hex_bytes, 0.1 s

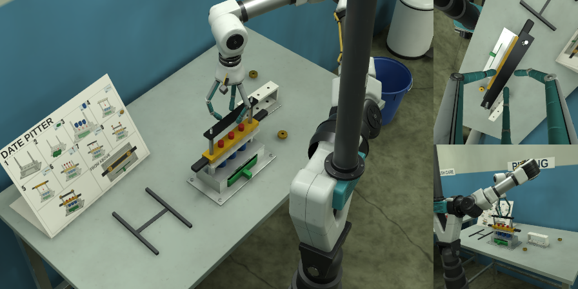R 37 1269 1286, 1 100 0, -73 1 68, 47, tips 0 -32 199, 25 15 198, -24 15 199. Base. Camera 1503, 0 74 68, 100 0 0

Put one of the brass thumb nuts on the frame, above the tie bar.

800800800800800800B83800800800800800800800800800800800800
